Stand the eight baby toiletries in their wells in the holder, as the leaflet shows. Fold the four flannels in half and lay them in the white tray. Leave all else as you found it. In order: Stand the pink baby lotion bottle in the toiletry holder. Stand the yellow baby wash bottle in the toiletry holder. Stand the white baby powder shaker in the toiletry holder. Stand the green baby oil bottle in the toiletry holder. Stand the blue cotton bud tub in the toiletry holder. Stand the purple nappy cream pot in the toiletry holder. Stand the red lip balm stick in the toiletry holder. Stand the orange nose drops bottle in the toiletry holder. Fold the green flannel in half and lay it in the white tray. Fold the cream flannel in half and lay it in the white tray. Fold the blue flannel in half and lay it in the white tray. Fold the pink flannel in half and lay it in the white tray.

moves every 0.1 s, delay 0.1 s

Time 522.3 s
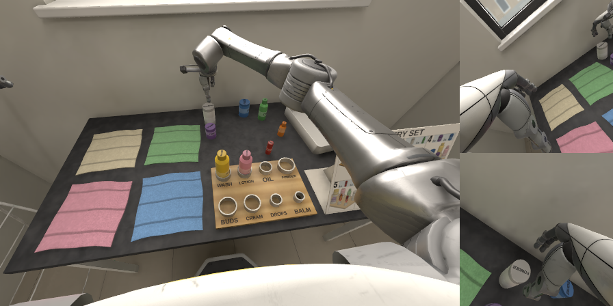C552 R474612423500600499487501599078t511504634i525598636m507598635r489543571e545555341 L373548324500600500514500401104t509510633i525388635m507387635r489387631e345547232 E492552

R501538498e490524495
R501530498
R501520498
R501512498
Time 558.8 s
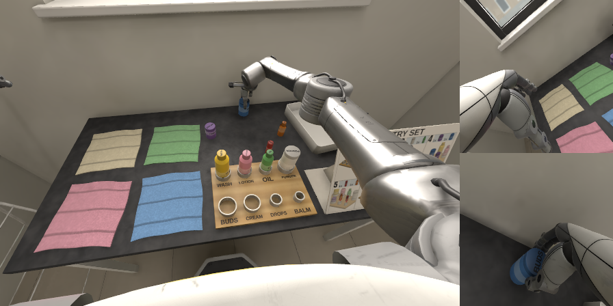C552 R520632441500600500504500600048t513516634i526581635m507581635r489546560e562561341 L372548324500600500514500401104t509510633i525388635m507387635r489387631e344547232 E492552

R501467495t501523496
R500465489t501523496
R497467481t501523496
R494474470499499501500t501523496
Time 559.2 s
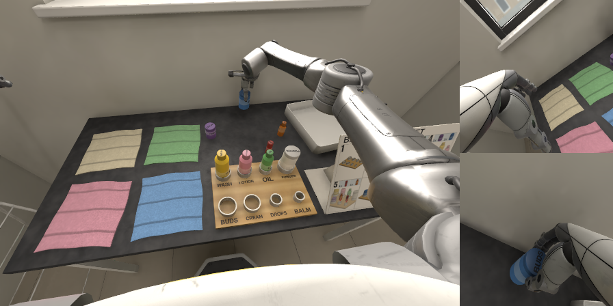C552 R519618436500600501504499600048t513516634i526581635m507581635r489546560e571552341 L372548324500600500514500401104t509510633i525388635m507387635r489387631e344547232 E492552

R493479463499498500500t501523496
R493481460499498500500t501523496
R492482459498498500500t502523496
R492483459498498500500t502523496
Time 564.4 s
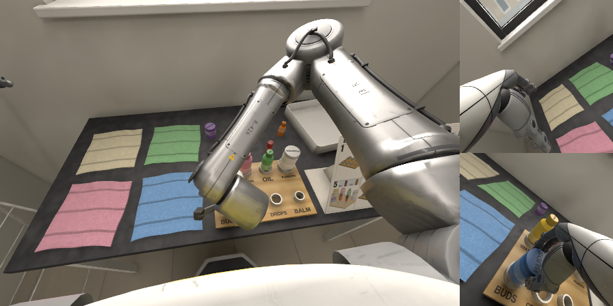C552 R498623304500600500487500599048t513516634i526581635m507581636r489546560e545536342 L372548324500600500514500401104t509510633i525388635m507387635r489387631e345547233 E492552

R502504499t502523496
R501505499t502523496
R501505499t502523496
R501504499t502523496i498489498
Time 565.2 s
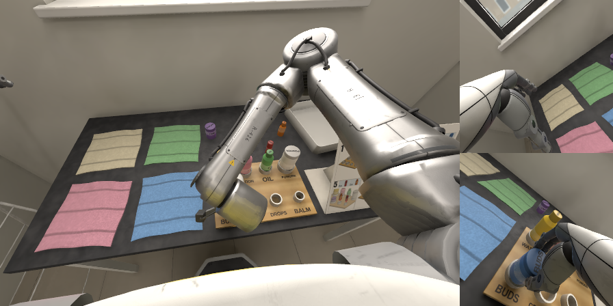C552 R498628305500600500487500599048t513516634i526581635m507581636r489546560e544540342 L372548324500600500514500401104t509510633i525388635m507387635r489387631e345547233 E492552

R501504499t502523496
R501505499t502523496
R501505499t502523496
R501504499t502523496
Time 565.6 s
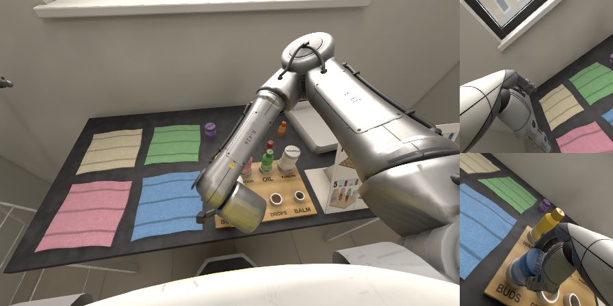C552 R499630304500600499487500599048t513516634i526581635m507581636r489546560e544542342 L372548324500600500514500401104t509510633i525388635m507387635r489387631e345547233 E492552

R501504499t502523496
R501505499t502523496
R502505499t502523496
R502504499t502523496
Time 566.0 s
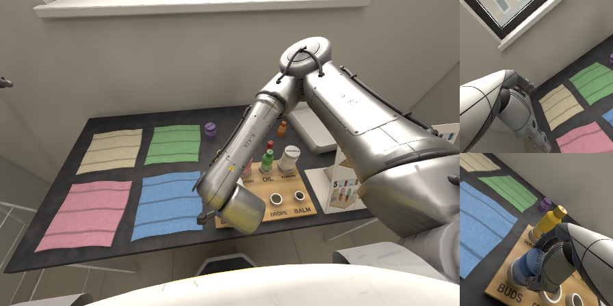C552 R498633305500600500487500599048t513516634i526581635m507581636r489546560e544544342 L372548324500600500514500401104t509510633i525388635m507387635r489387631e345547233 E492552

R501505499t502523496
R501499499t502523496
Rt502523496
Rt502523496
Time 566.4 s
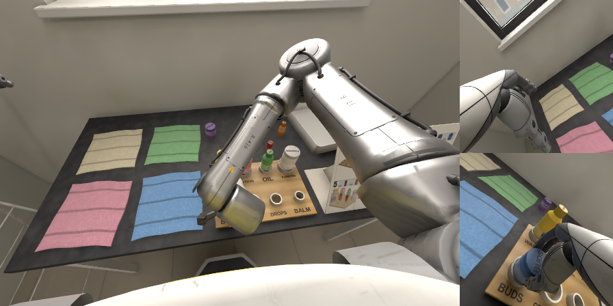C552 R499633305500600500487500599048t513516634i526581635m507581635r489546560e544544343 L372548325500600500514500401104t509510633i525388635m507387635r489387631e345547233 E492552

Rt501523496
Rt501523496
Rt501523496
Rt501512499i499495500m500495499
Rt500500499i500499500m500499500
Rt500499500i500501500m500501500
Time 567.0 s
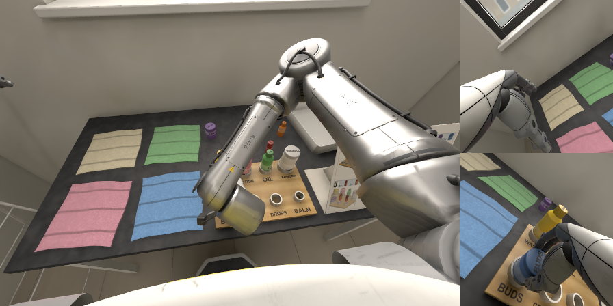C552 R499633305500600500487500599050t513515634i526582636m506581636r489546560e544544342 L372548324500600500514500401104t509510633i525388635m507387635r489387631e345547233 E492552

hold
Rt500500501i500501500m500501500
Rt500499500i500501500m500501500
Rt499496500i500505500m500506500r500500501
Rt499494500i500509500m500510500r500498505
Rt499492500i500511500m500512500r500499506
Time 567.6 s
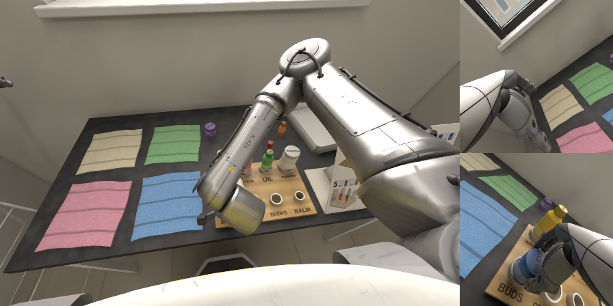C552 R499633304500600500487500599061t512510634i526588635m506588636r489546562e544544342 L372548324500600500514500401104t509510633i525388635m507387635r489387631e345547233 E492552

Ri500509500m500509500r500499506
Rt500497500r500499506
hold
Rr500499503
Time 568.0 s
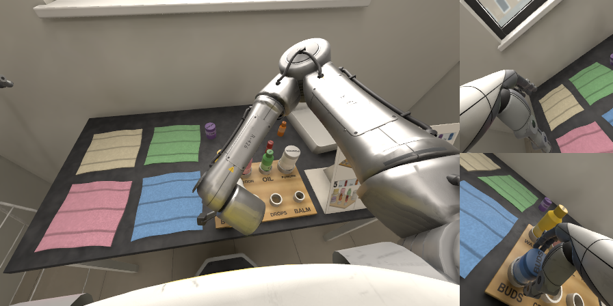C552 R499633305500600500487500599075t511505634i526596636m507597636r489544569e544544342 L372548324500600500514500401104t509510633i525388635m507387635r489387631e345547233 E492552

hold
hold
R501493499
R501486499
R501478499
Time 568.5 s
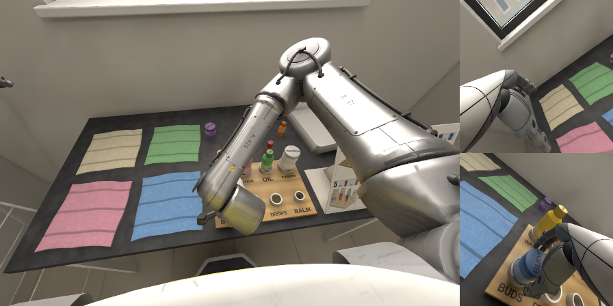C552 R498631304500600500487500599076t511505634i526597636m507597636r489543571e544542342 L372548324500600500514500401104t509510633i525388635m507387635r489387631e345547233 E492552

R501471500
R501465501
R499462503m500499500
R497463511501499499500t500501500i500499500
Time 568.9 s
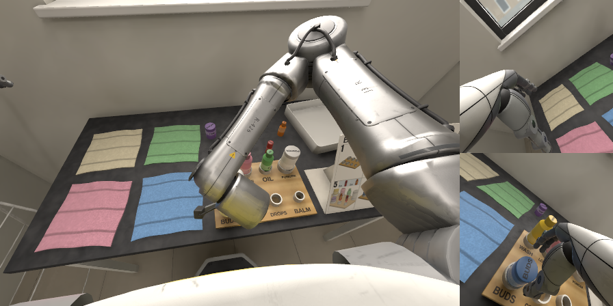C552 R498616305500600500487500599075t511505634i526597636m507597636r489543571e547529342 L372548324500600500514500401104t509510633i525388635m507387635r489387631e345547233 E492552

R496466519t500506500i499497500m500497499r500500499
R495471525500500500500t500501500i500499500m500499500r500500501
R494476529t500503500i500498500m500498500r500501500
R493485534t500498500i500501500m500501500r500500501
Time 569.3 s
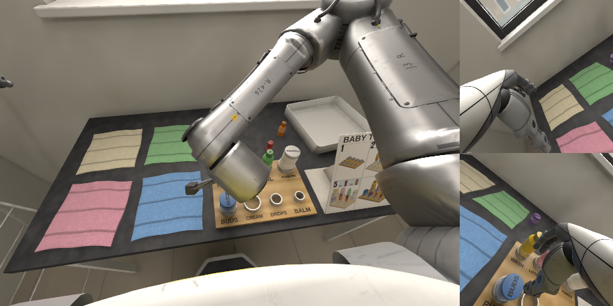C552 R496604314501600500487500599071t511508634i526595636m507595635r489543571e558515340 L372548325500600500514500401104t509510633i525388635m507387635r489387631e345547233 E492552

R492494537
R492499539
R492500540
R492500540
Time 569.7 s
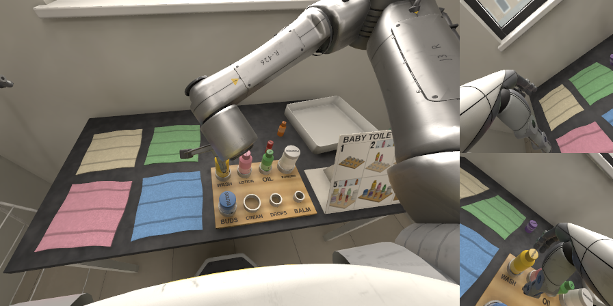C552 R491601333501600500486500599073t511506634i525595636m507595635r489543572e567514339 L372548324500600500514500401104t509510633i525388635m507387635r489387631e344547233 E492552

R492499540
R492499539
R492500539
R492501540
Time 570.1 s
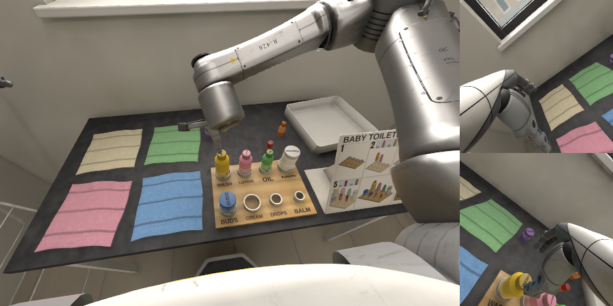C552 R488601348501600500486500599073t511506634i525595636m507596635r489543572e570516339 L372548324500600500514500401104t509510633i525388635m507387635r489387631e344547233 E492552

R492501540
R492504538
R492509536
R493515535
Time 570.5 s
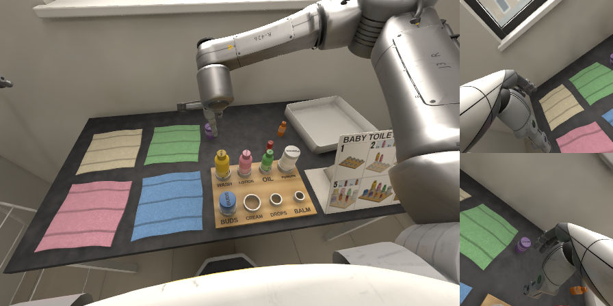C552 R483603368501600500486500599073t511506634i525595636m507596635r489543572e568520340 L372548324500600500514500401104t509510633i525388635m507387635r489387631e344547233 E492552

R494519534
R494521533
R493522533
R493522534
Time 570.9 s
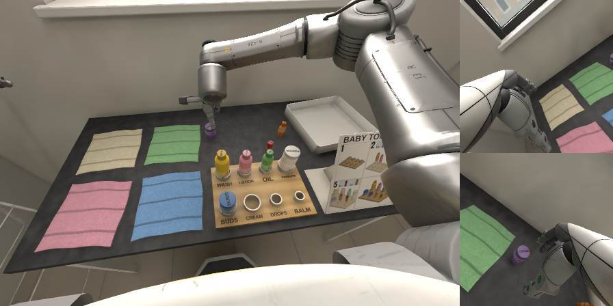C552 R481610381501600500486501599073t511506634i525595636m507596635r489543572e564528342 L372548324500600500514500401104t509510633i525388635m507387635r489387631e344547233 E492552

R494523533
R495524530
R495527525
R497533514
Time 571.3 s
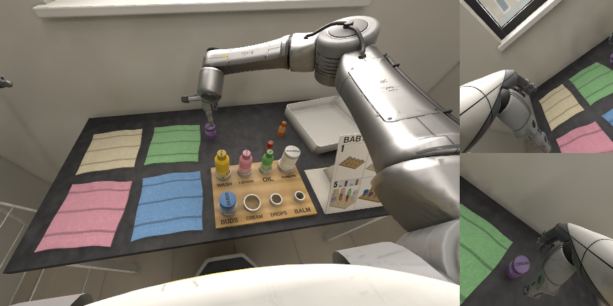C552 R478620396501600499486501599073t511506634i525595636m507596635r489543572e557538343 L372548324500600500514500401104t509510633i525388635m507387635r489387631e345547232 E492552

R499537504
R500535499
R501530498
R501521499
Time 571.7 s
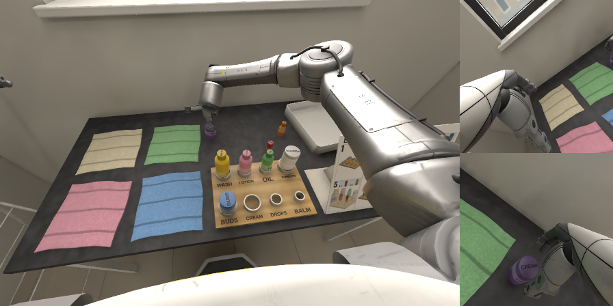C552 R477637399500600500487500599073t511506634i525595636m507596635r489543572e554548343 L372548324500600500514500401104t509510633i525388635m507387635r489387631e345547232 E492552

R501513498
R501505498
hold
hold
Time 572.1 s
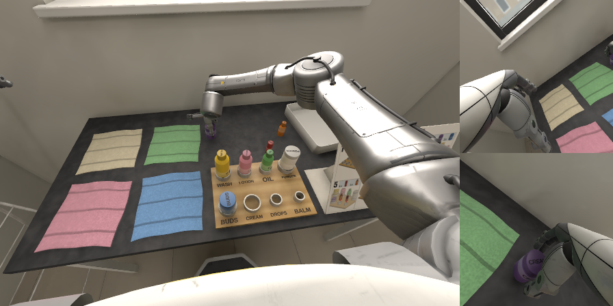C552 R477640399500600500487500599073t511506634i525595636m507596635r489543572e553550343 L372548324500600500514500401104t509510633i525388635m507387635r489387631e345547232 E492552

Ri500499500m500498500
Rt501503500i500495500m500495500
hold
Ri500495500m500495500
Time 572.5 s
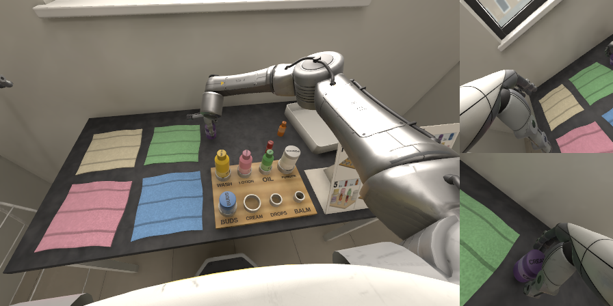C552 R477640399500600500487500599067t512508634i525591635m506591635r489543572e553550343 L372548324500600500514500401104t509510633i525388635m507387635r489387631e345547233 E492552

R501499499t501503500i500495500m500495500
Rt501504500i500495500m500495500
Ri500495500m500495500
Rt501504500i500495500m500495500
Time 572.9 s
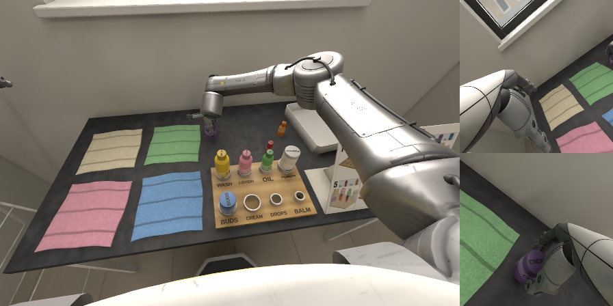C552 R477640399500600500487500599057t512512634i525586636m506586635r489543572e553550343 L372548324500600500514500401104t509510633i525388635m507387635r489387631e345547233 E492552

Rt501504500i500495500m500495500
Rt501504500i500495500m500495500
Rt501504500i500495500m500495500
Rt501505500i500495500m500495500
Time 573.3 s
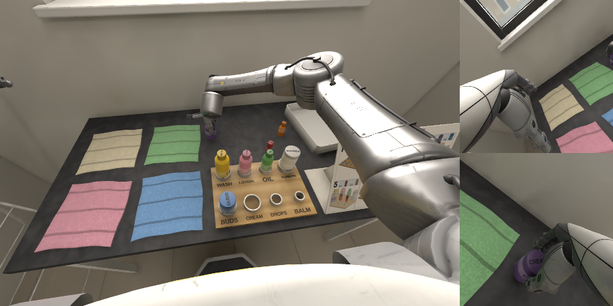C552 R477640399500600500487500599047t513516634i525580636m506580635r489543572e553550343 L372548324500600500514500401104t509510633i525388635m507387635r489387631e345547233 E492552

Rt500501500i500499500m501500500
Rt500509499i500496499m500497499r500500498
Rt501517497i499492498m500493497r500500497
Rt502522496i499489498m500490497r500500497
Rt501521496r500500497
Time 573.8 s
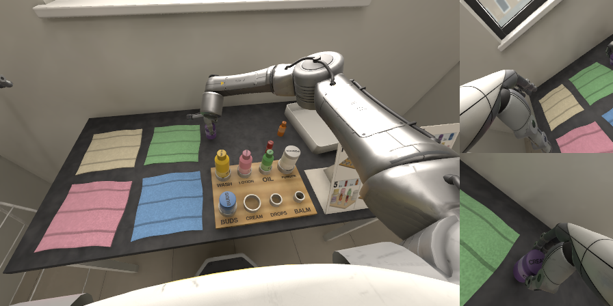C552 R477640399500600500487500599043t513519634i526579635m507578635r489543569e553550343 L372548324500600500514500401104t509510633i525388635m507387635r489387631e345547232 E492552

Rt502522495i499487497m500489497r500500497
Rt502522496r500500497
Rt502522496r500500497
Rt502522496r500501497
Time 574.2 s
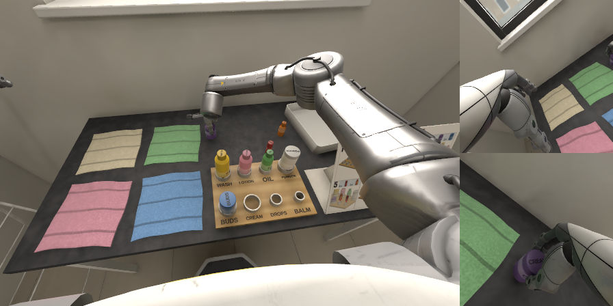C552 R477640399500600500487500599043t513519634i526578635m507578635r489543565e553550343 L372548324500600500514500401104t509510633i525388635m507387635r489387631e345547232 E492552

Rt502522496i498488498r500501497
Rt502522496r500501497
R501498499t502522495r500501498
R501493499t502522495
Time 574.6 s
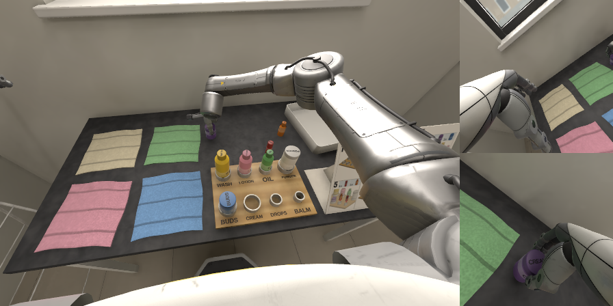C552 R477640399500600500487500599043t513519634i526578636m507578635r489545561e553550343 L372548324500600500514500401104t509510633i525388635m507387635r489387631e345547232 E492552

R501487499t502522495r500502499
R501479499t502522496
R501471499t502522496
R502466498t502522496
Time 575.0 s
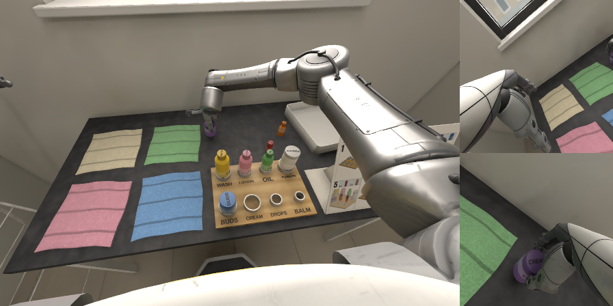C552 R477632399500600501487499599043t513519634i526578636m507578635r489547560e555545343 L372548324500600500514500401104t509510633i525388635m507387635r489387631e345547232 E492552

R505464496499500500500t502522496
R511466493t502523495
R518471490t502523495
R524475486t502523495
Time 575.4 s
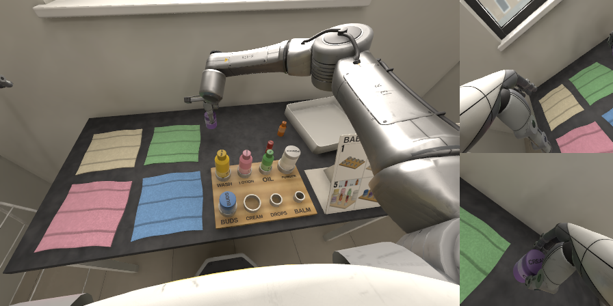C552 R481618396500600500487500599043t513519634i526578636m507578635r489547560e562535343 L373548324500600500514500401104t509510633i525388635m507387635r489387631e345547232 E492552

R527476484t502523496
R528477484t502522496
R529477484t502522496
R529477483t502523495
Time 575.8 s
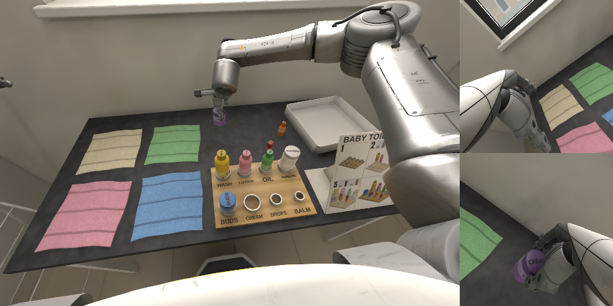C552 R492608390500600501487499599043t513519634i526578636m507578635r489547560e575526340 L372548324500600500514500401104t509510633i525388635m507387635r489387631e344547232 E492552

R528478483t502523495
R528477484t502523495
R528478484t502523496
R525481485t503522496
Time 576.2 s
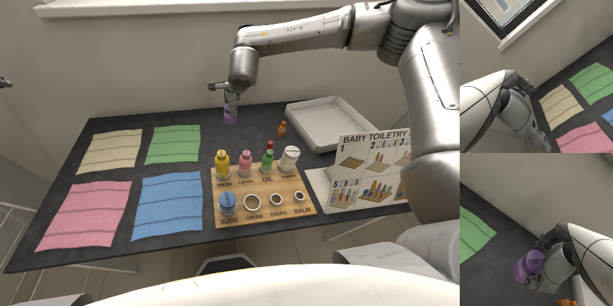C552 R504599383500600500487500599043t513519634i526578636m507578635r489547560e588519335 L372548324500600500514500401104t509510633i525388635m507387635r489387631e344547233 E492552

R520484488t503522495e517488490
R514488492t503523495e511491493
R510493495t503523495e507496496
R505496497t503522496
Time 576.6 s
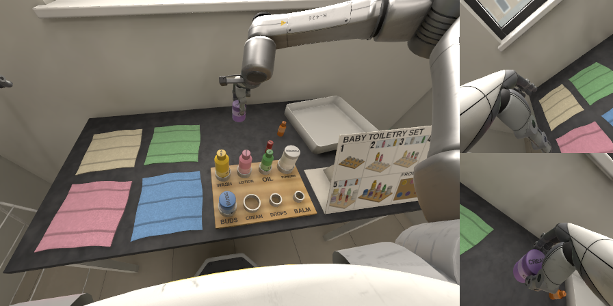C552 R510594380500600500487500599043t513519634i526578636m507578635r489547560e594515331 L372548324500600500514500401104t509510633i525388635m507387635r489387631e344547233 E492552

Rt503522496
Rt503522496
Rt503522496
Rt503522495 B499500500
Rt503523495 B490500500
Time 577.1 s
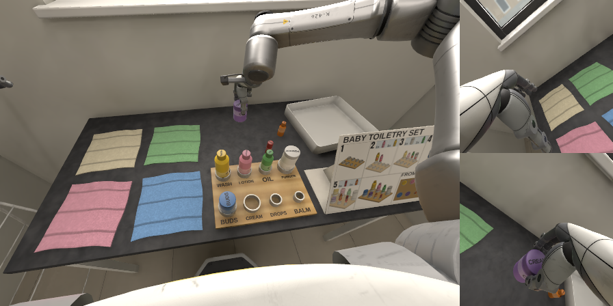C552 R510594379500600500487500599043t513519634i526578636m507578635r489547560e594515331 L372548324500600500514500401104t509510633i525388635m507387635r489387631e344547232 E492552

Rt503523496 B475500500
B462500500
B455500499
B455500499
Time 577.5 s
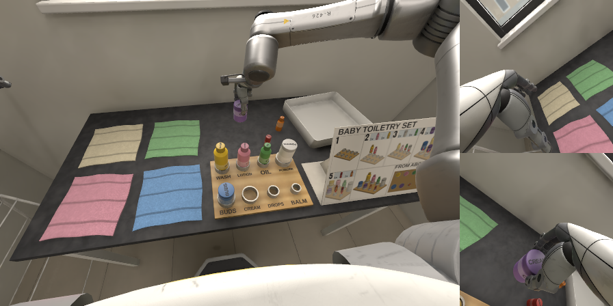C552 R510593379500600500487500599043t513519634i526578636m507578635r489547560e594514334 L372547324500600500514500401104t509510633i525388635m507387635r489387631e344548235 E492552

B464500500
B480500500
hold
hold
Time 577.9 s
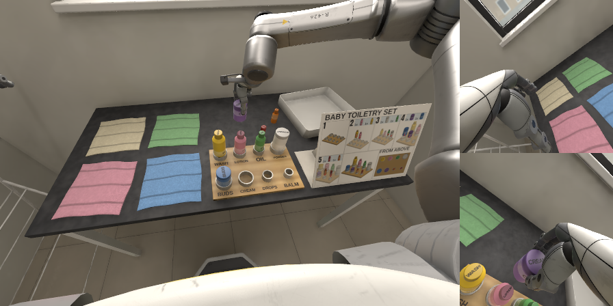C552 R510594380500600500487500599043t513519634i526578636m507578635r489547560e593515333 L372548325500600500514500401104t509510633i525388635m507387635r489387631e344547235 E492552

hold
hold
hold
hold
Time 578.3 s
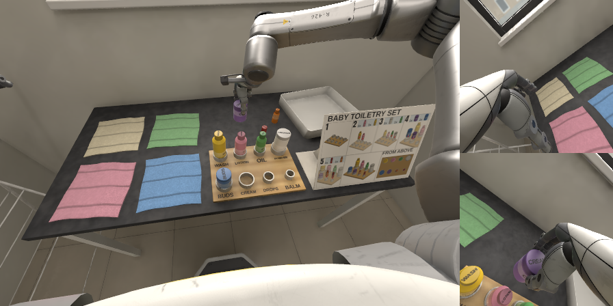C552 R510594379500600500487500599043t513519634i526578636m507578635r489547560e594515331 L372548324500600500514500401104t509510633i525388635m507387635r489387631e344548232 E492552

hold
hold
hold
hold
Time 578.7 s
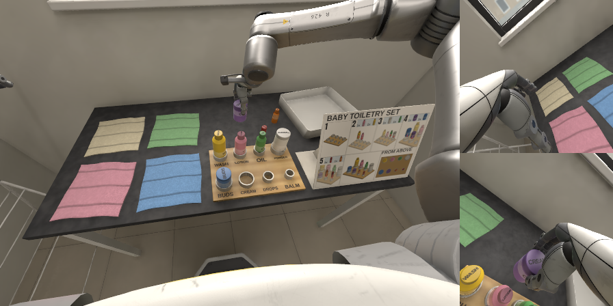C552 R510594379500600499487501599043t513519634i526578636m507578635r489547560e594515331 L372548324500600500514500401104t509510633i525388635m507387635r489387631e344547232 E492552

R502498491
R503498485
R504499478
R505499471
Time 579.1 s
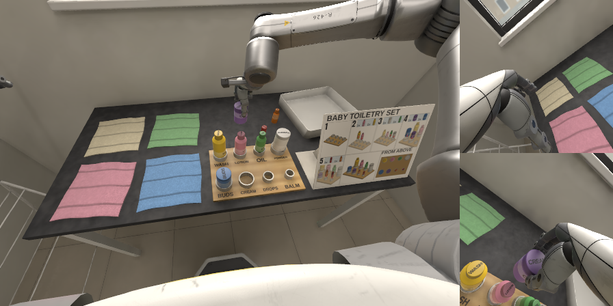C552 R511594372500600500487500599043t513519634i526578636m507578635r489547560e596514330 L372548324500600500514500401104t509510633i525388635m507387635r489387631e344547233 E492552

R506499463
R506499459
R507499457
R507500457
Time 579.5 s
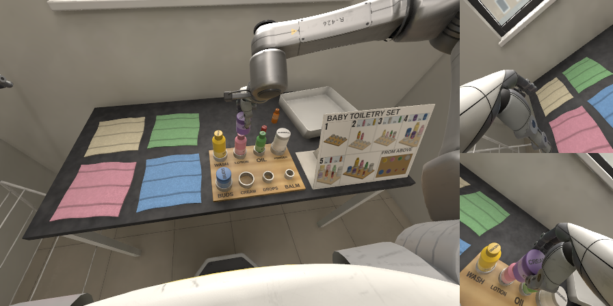C552 R513594357500600500487500599043t513519634i526578636m507578635r489547560e599512328 L372548324500600500514500401104t509510633i525388635m507387635r489387631e344547233 E492552

R506502459e500496499
R505506462e497497501
R505515467
R505526473
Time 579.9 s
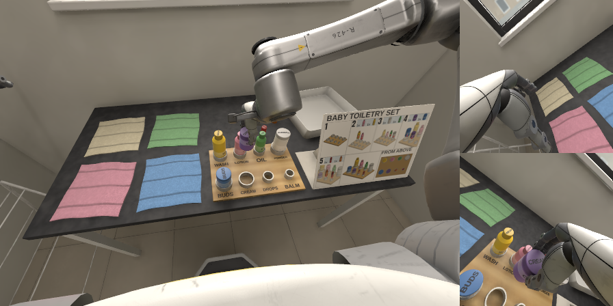C552 R516599340500600500487500599043t513519634i526578636m507578635r489547560e598512328 L372548324500600500514500401104t509510633i525388635m507387635r489387631e344547233 E492552

R504533478
R503536481
R503538485
R503538488
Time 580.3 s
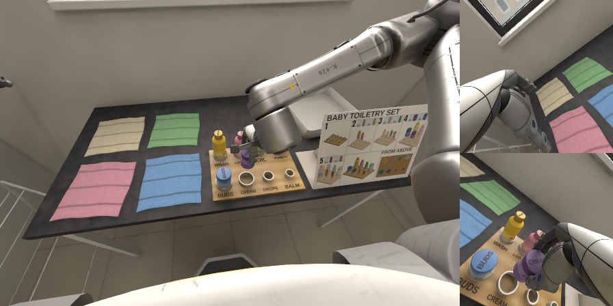C552 R517615333500600500487500599043t513519634i526578636m507578635r489547560e593523334 L372548324500600500514500401104t509510633i525388635m507387635r489387631e344547233 E492552

R502533492
R502527496
R502519498e495516503
R501512499e496509502
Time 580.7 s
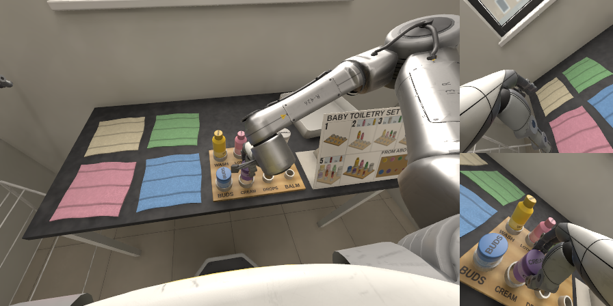C552 R517625331500600500487501599043t513519634i526578636m507578635r489547560e590534337 L372548324500600500514500401104t509510633i525388635m507387635r489387631e344547233 E492552

R501505500e498503501
R501501499
hold
hold
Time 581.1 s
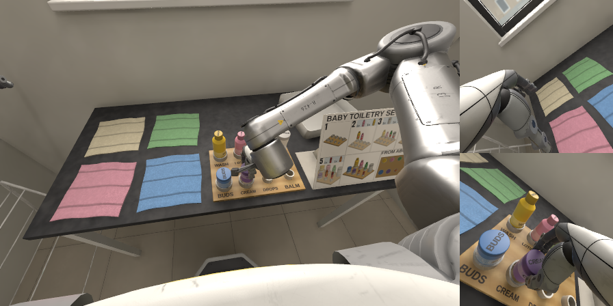C552 R517628332500600500487500599043t513519634i526578636m507578635r489547560e590535337 L372548324500600500514500401104t509510633i525388635m507387635r489387631e344548233 E492552

hold
R501500500
R500502500
R500503499
R501504499
R501504499
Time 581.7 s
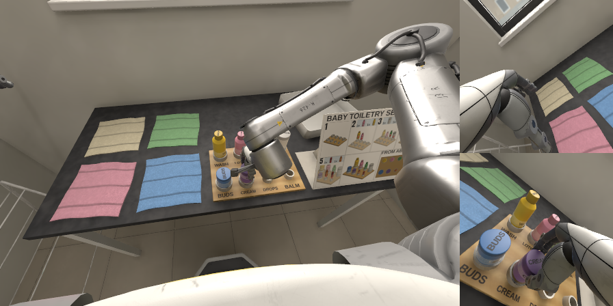C552 R517629332500600500487500599043t513519634i526578636m507578635r489547560e589536337 L372548324500600500514500401104t509510633i525388635m507387635r489387631e344548233 E492552

R501504499
R501504500
R501505500t505523496i498487497m499490498
R501505499
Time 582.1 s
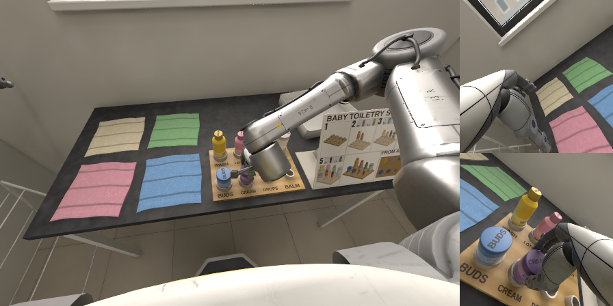C552 R517632332500600500487500599043t513519634i526578636m507578635r489547560e589538337 L372548324500600500514500401104t509510633i525388635m507387635r489387631e344548233 E492552

R501504499
R501504499
R501504498
R501505498
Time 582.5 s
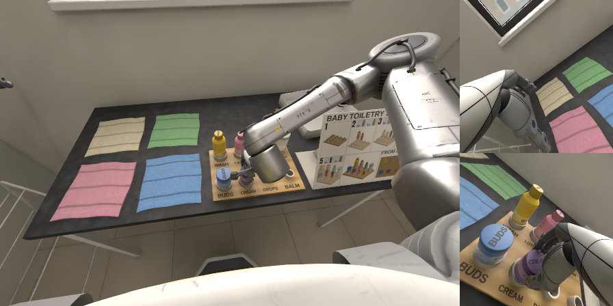C552 R517634332500600500487500599043t513519634i526578636m506578636r489547560e589540338 L372548324500600500514500401104t509510633i525388635m507387635r489387631e344548233 E492552

R501505499
R501504499
R501504499
R501504499
